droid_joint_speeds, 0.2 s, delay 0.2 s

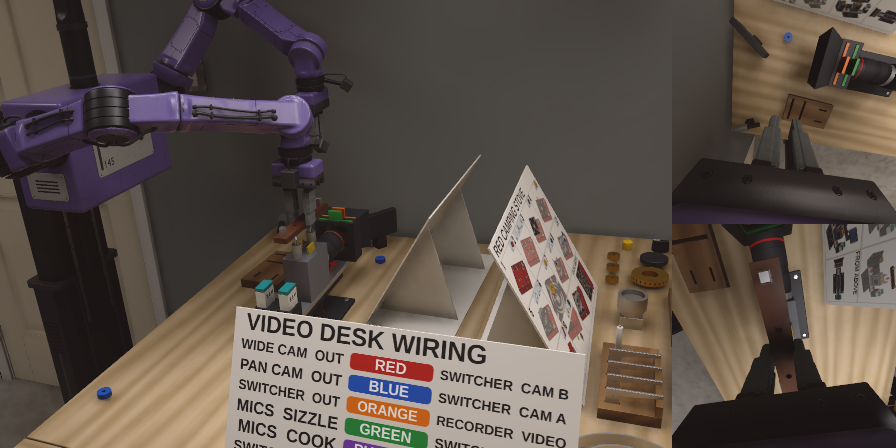R joints 109 9 62 64 90 94 -70, 593 -46 242, 0 -1 -100, 100 -1 0, 27. L joints 156 24 17 102 127 74 3, 500 250 322, 0 0 -100, 1 -100 0, 15. Torso joints 810. Base. Camera 1199 -1226 755, -38 85 -37, 92 38 -8

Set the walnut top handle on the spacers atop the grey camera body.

[-0.05, 0.02, 0.00, 0.03, -0.01, -0.08, 0.03, 0.82, 0.00, 0.00, 0.00, 0.00, 0.00, 0.00, 0.00, 0.84, 0.000, 0.000, 0.000, 0.00]
